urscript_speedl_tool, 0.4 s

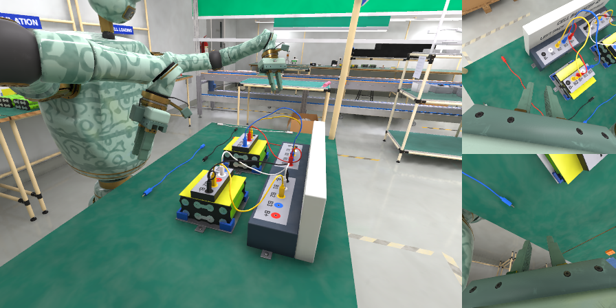R -227 253 564, -32 91 -25, 61 0 -79, 32. L 194 161 1043, 21 86 -46, -91 0 -41, 23. Base. Camera 431, 1 41 91, 100 -1 0

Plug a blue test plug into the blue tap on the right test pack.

speedl(in_tool([0.051, -0.068, 0.039, -0.28, -0.39, -0.47]), a=5) # right
rq_move(182) # right
speedl(in_tool([-0.098, 0.117, -0.125, 0.25, -0.36, -0.54]), a=5) # left
rq_move(202) # left
set_base([0.000, 0.000, 0.000])
